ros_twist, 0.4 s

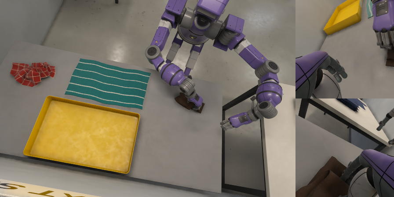R 526 158 840, 0 0 -100, 5 100 0, 31, tips 15 22 124, 22 67 127, 4 68 126, -14 69 123. L 596 370 927, 0 0 -100, -68 74 0, 56, tips 15 -11 125, 21 -83 125, 4 -82 125, -12 -83 122. Base. Camera 1041 -87 1882, -38 -3 -93, -37 92 12

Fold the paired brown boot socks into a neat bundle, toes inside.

right_twist: {linear: {x: 0.001, y: 0.000, z: 0.026}, angular: {x: 0.00, y: 0.00, z: 0.00}}
right_gripper: {position: 0.050}
right_thumb: {thumb_x: 0.000, thumb_y: 0.000, thumb_z: 0.000}
right_index: {index_x: -0.001, index_y: 0.004, index_z: -0.002}
right_middle: {middle_x: 0.000, middle_y: 0.008, middle_z: -0.001}
right_ring: {ring_x: 0.001, ring_y: 0.006, ring_z: 0.000}
left_twist: {linear: {x: 0.000, y: 0.000, z: 0.000}, angular: {x: 0.00, y: 0.00, z: 0.00}}
left_gripper: {position: 0.057}
left_thumb: {thumb_x: 0.000, thumb_y: 0.000, thumb_z: 0.000}
left_index: {index_x: 0.000, index_y: 0.000, index_z: 0.000}
left_middle: {middle_x: 0.000, middle_y: 0.000, middle_z: 0.000}
left_ring: {ring_x: 0.000, ring_y: 0.000, ring_z: 0.000}
cmd_vel: {linear: {x: 0.000, y: 0.000}, angular: {z: 0.000}}
